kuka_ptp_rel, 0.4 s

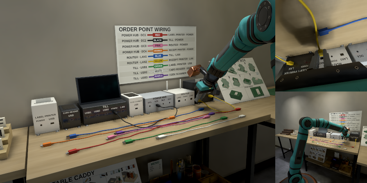R joints 24 16 96 28 41 -48, 863 -278 51, 57 8 -82, -14 99 0, 14. Camera -97 413 330, 93 -32 -19, -34 -94 -5

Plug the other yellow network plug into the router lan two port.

PTP_REL {A1 -0.20, A2 0.38, A3 -0.44, A4 -0.29, A5 -0.11, A6 0.53}
GRIP(0.0)
